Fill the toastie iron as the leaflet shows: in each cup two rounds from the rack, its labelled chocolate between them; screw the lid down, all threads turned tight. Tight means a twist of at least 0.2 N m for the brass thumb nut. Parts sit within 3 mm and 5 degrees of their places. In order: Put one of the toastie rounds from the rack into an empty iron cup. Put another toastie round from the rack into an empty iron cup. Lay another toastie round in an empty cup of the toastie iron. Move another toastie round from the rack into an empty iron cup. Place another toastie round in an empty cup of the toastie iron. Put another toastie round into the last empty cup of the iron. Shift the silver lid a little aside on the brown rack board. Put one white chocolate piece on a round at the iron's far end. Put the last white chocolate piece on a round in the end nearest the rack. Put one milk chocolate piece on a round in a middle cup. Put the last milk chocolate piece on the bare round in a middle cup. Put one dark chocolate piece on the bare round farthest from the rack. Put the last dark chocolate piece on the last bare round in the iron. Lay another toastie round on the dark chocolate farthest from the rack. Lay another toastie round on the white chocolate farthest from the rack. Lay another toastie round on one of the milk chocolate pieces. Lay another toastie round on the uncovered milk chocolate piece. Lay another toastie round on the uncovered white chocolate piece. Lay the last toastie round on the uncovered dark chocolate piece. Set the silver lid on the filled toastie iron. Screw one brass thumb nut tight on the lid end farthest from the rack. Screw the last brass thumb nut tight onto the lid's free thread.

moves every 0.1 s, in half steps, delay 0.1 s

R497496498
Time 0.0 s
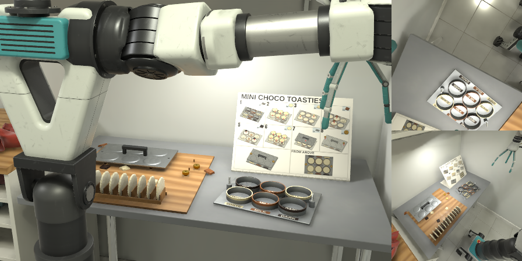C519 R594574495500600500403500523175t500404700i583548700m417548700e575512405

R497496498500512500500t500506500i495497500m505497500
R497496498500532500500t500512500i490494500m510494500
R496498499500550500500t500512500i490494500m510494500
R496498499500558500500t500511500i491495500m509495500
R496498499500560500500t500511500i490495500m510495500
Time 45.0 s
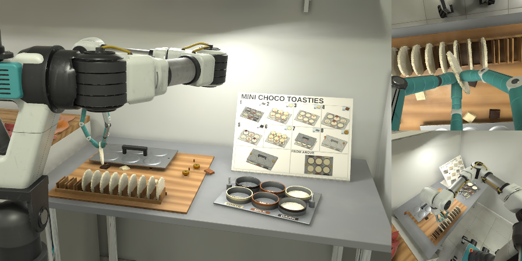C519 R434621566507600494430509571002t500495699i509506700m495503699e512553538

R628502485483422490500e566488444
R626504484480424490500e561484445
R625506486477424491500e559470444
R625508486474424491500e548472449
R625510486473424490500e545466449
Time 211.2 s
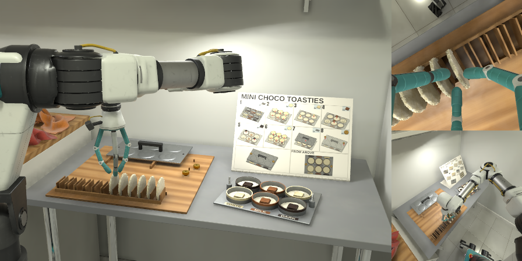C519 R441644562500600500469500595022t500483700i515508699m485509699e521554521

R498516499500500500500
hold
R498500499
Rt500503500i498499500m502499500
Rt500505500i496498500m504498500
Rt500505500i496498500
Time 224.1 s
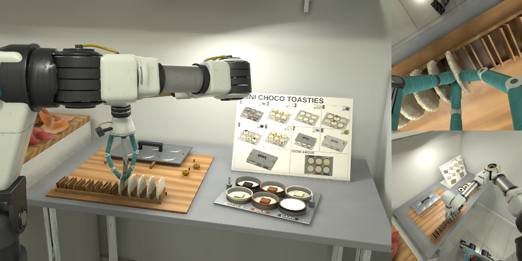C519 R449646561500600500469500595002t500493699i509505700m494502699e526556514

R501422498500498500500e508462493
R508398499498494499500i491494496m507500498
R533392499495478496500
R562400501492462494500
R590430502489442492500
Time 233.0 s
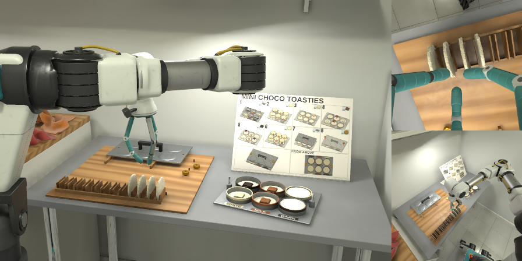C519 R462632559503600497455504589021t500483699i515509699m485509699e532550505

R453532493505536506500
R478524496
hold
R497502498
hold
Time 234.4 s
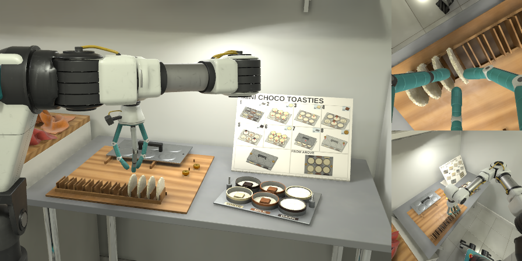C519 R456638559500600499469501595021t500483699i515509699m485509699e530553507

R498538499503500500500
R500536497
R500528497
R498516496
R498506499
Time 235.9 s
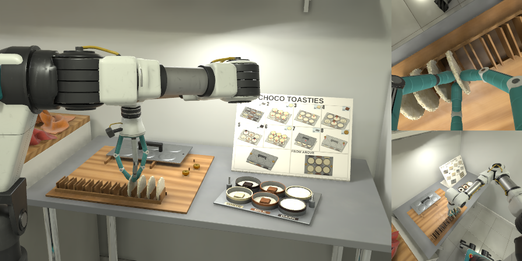C519 R457646559500600500469500595007t500490699i511506699m492504700e530556507

Rt500499501m501500500
Rt500503499i494496498m505497498
Rt500505498i492496497m506497497
Rt500506498i492496497m507496497
Rt500504499
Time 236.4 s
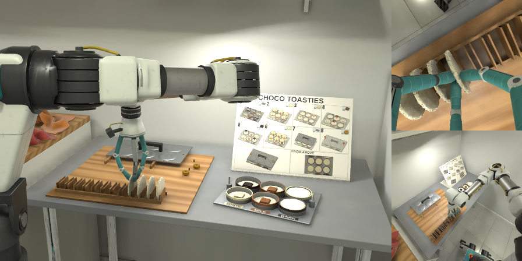C519 R457646559500600500469500595003t500492698i510505699m495502699e530556507

Ri493496498m506498498
hold
hold
R497478498
R498456499
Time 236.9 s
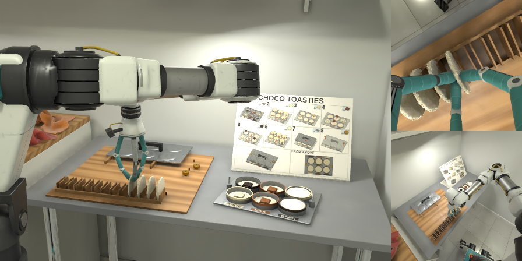C519 R456646559500600500469500595003t500493699i509505699m495502699e530556507

R501422498498496499500
R511402498497488498500e511460486
R535398496494468495500e515454476
R561410495490444493500
R584442495486426489500
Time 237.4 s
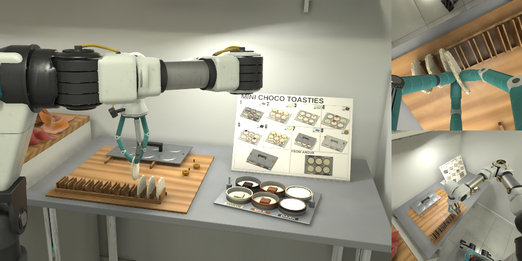C519 R462627559502600498454503589003t500493699i509505699m495502699e532548504

R594470495482416487500
R598490495481412486500
R599498494480410487500
R599502494477410488500
R599504494474410488500
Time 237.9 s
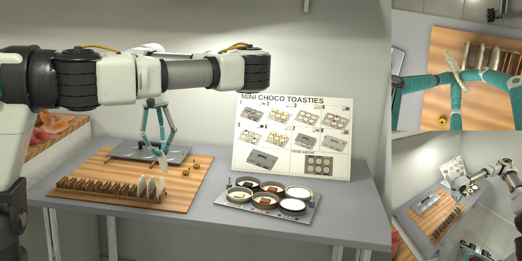C519 R482624557513599490414517548003t500493699i509505699m495502699e535547499

R599508494471412489500
R598508495467412488500e505502486
R596512494463414490500e503502492
R596514494460416490500e500500500
R596516494457418491500
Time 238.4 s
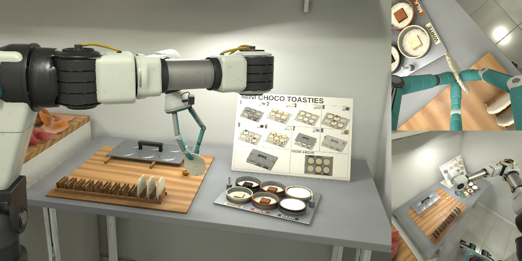C519 R507627556532593480407526473003t500493699i509505699m495502699e536548495

R596514494454418491500
R595516493449420492500
R595518493446424492500
R595520496442426494500
R595522496439428495500i493495497m506499498
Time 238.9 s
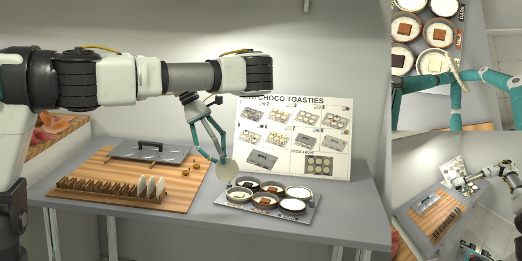C519 R530630554551581470441508420003t500493699i509505699m495502699e535550496

R594524495436432495500
R592528493436434492500
R582542494437442488500i493497498m506498498
R569556494440450480500e476528542
R545558496454466478500e469528555
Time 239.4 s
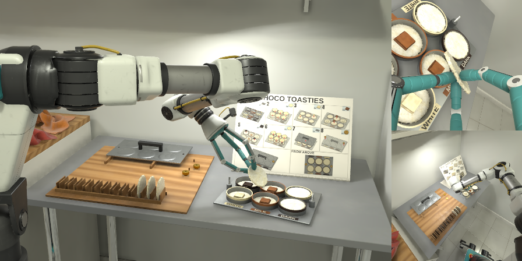C519 R551637553571561464481467408003t500493698i510505699m495502699e533555502

R522552497471480479500e469528552
R507532498486490485500e479524532
hold
hold
hold
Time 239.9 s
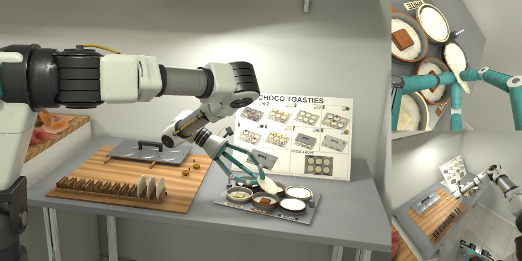C519 R555644553580548463486456411003t500493698i510505699m495502699e529558508

hold
R498510499
R497520498
R497530498
R497532498
R498532499
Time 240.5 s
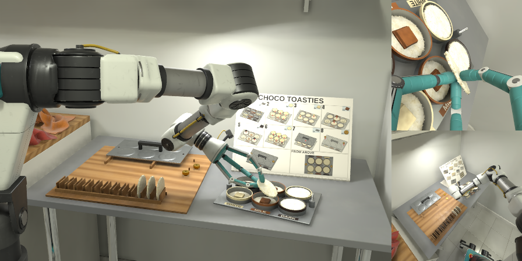C519 R555647553580548463486456411003t500493698i510505699m495502699e528560509

R498528499t500502499i495497498m504499498
R498518499t500501500i498499500m501500500
Rt500499500i501500500m499500500
Rt500498500i501501500m499501500
Rt500498500i502501500m498501500
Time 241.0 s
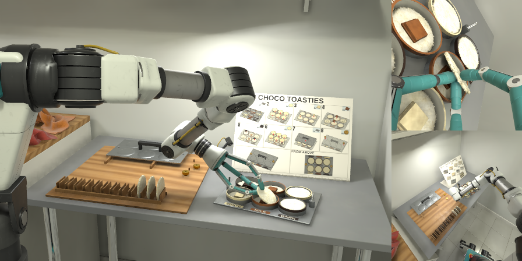C519 R555653553580548463486456411005t500492699i511506700m494502699e526563511

Rt500497500m498502500
Rt500494500i504502499m494504500
Rt500492500i505503499m491506500
Rt500493501
hold
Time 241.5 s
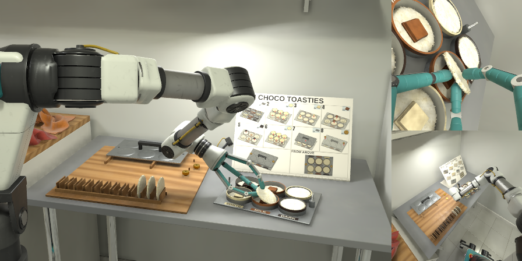C519 R555653553580548463486456411020t500483699i516509699m486507699e526563511

hold
hold
R489488502500502500500m500501501
R478480506
R470468510
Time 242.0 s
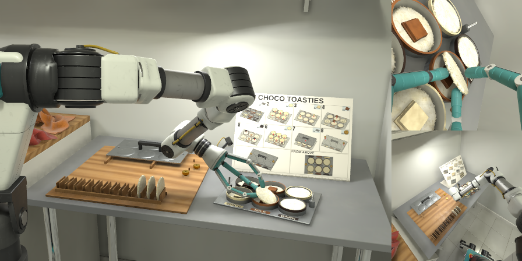C519 R554652553579548463485456411025t500481700i517510699m483510700e526562512

R468458509502502501500t500502500i499499501m502499500
R471436506510506510500t500504499i497498499m505497498
R470420503522512521500t500506498i493496498m508495497
R457420501542528524500t500499500i499500500m499500500
R438436499559546521500t500498501m497502501
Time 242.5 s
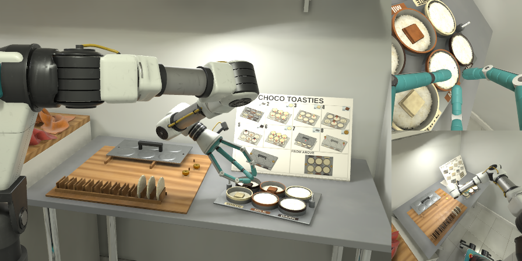C519 R546640555572560464482466408014t500486698i512507698m489506698e530556506

R423456500566560514500
R414468498568566508500e516478472
R412476497566570504500
R411480496564574505500
R411482496561578505500
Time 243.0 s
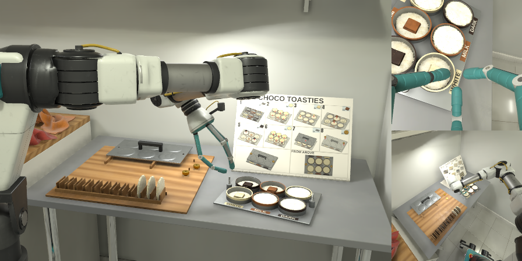C519 R527634556551581471441509420021t500483700i515509699m485509699e534551499

R411482496558580506500
R408484497552584507500
R408484497548586509500
R410486498544588511500
R411488496542588511500
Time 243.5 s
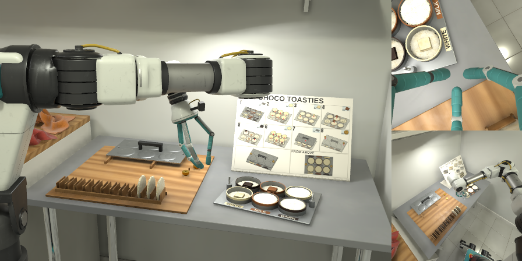C519 R506632556532593481406527478021t500483700i515509699m485509699e536550496

R409488495539590511500e504494488
R408490497534592511500e504494491
R408492497529594511500e502496497
R407494498526594512500e500496503
R407494498522594514500
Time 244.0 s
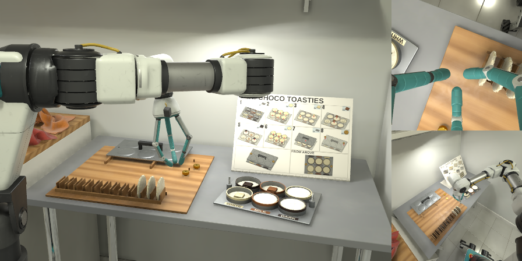C519 R486631557514599490414517549021t500483700i515509699m485509699e536550495

R407496498520594513500
R409504495518592513500
R415516494515586514500
R435528497512566511500
R460534497507542508500
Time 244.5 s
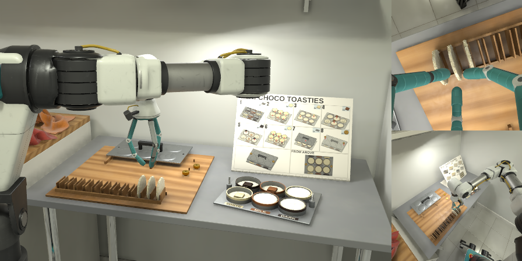C519 R466634557502600499461502592021t500483700i515509699m485509699e534551499

R480526497505520504500
hold
hold
hold
R498498499
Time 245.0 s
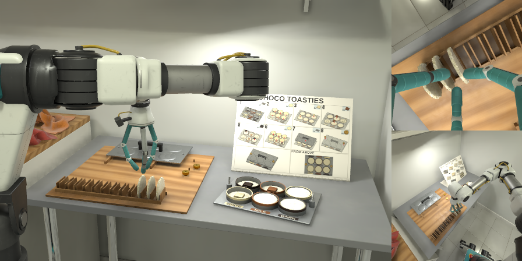C519 R464637557500600501469499595021t500483700i515509699m485509699e534553499

R498500499
R498508499
R498520499
R498532499
R498540499
R498536499498500499500
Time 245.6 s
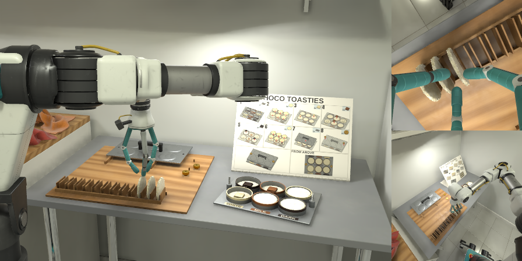C519 R464641557500600500469500595021t500483700i515509699m485509699e534554500

R498530499
hold
hold
hold
Rt500503500i498499500m501499500
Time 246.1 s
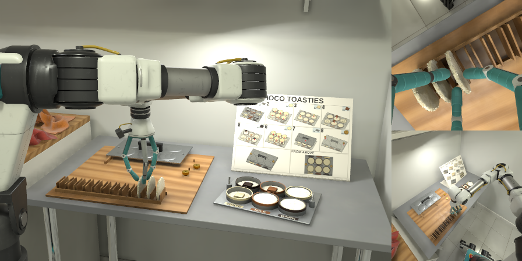C519 R464646557500600500469500595021t500483700i515509699m485509699e533556501

Rt500505500i496498500m503498500
R498498499t500505500
Rt500505500i496498500m503498500
Rt500505500i496498500m503498500
Rt500505500i496497500m503498500
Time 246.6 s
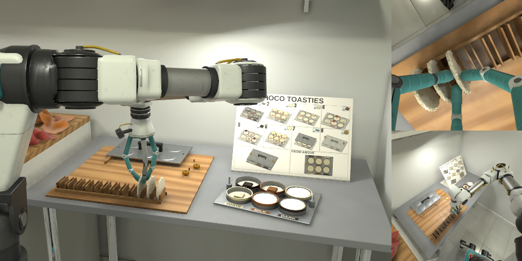C519 R464646558500600500469500595010t500490700i510506700m489506699e533556501

Rt500500499i501500500m503498501
Rt500499500m503498501
Rm504498500
Rm505497500
Rt500501499i498499499m502499499
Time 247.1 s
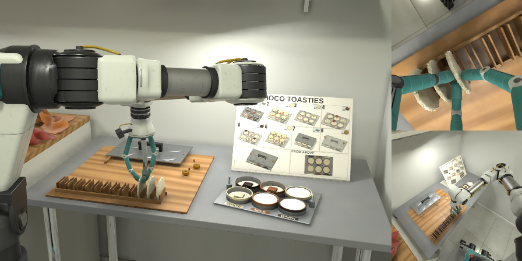C519 R464646558500600500469500595007t500490700i511507700m493503700e533556501

Rt500505498i493496497m506497497
Rt500506498i492495497m507497497
hold
hold
hold
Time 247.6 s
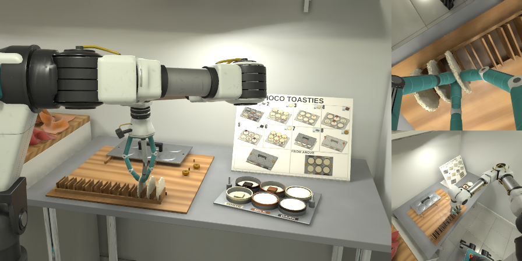C519 R464646558500600500469500595003t500493699i510505699m495502699e533556501

R497478498
R500456497
R503422500500498500500
R512402501498490499500e508464486
R535398506494468495500e509462484
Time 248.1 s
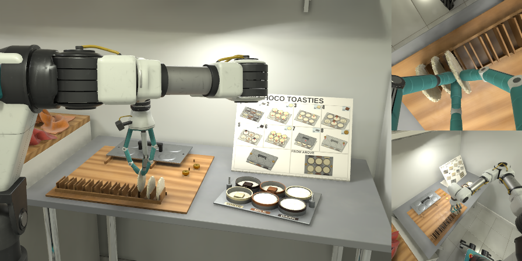C519 R465636558500600500467501594003t500493699i510505699m495502699e534553499

R562412511489444492500e510464483
R584442515486426489500
R594468517484416488500
R600488517481412489500
R600498517480410487500
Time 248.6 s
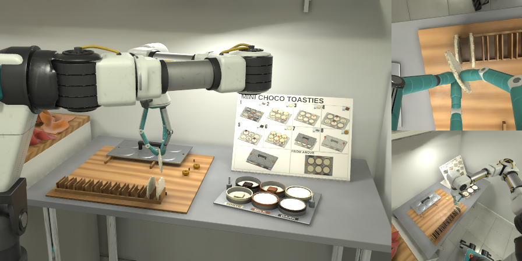C519 R481624560508599493429511570003t500493699i510505699m495502699e535548497

R601504518477410488500
R601506518474410488500
R601506518470412490500
R600508517466412489500
R597510517464414488500e492500517
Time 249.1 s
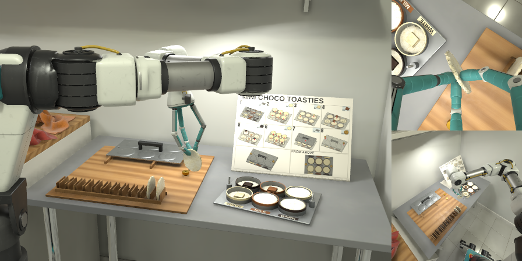C519 R504625564523596484403524508003t500493699i510505699m495502699e535549497

R597514517461416489500
R597514517457418491500
R597516517454418491500
R597518517450420493500
R597518517448422493500
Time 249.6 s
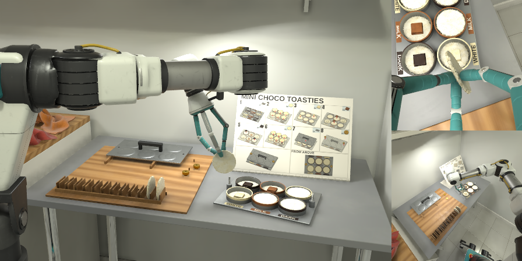C519 R530629568543586474424519438003t500493699i510505699m495502699e533550502

R597518517442426494500
R597520517439430495500
R594524517436432495500e476512539
R592528516436434492500e472514544
R585540513437440488500
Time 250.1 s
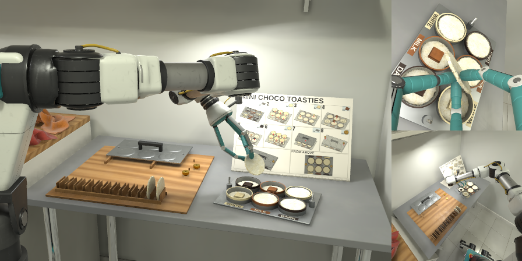C519 R550633571560572466462487408003t500493699i510505699m495502699e529552509

R570554510440450480500
R545558506454464478500
R522552504471480479500
R507532500486490485500
hold
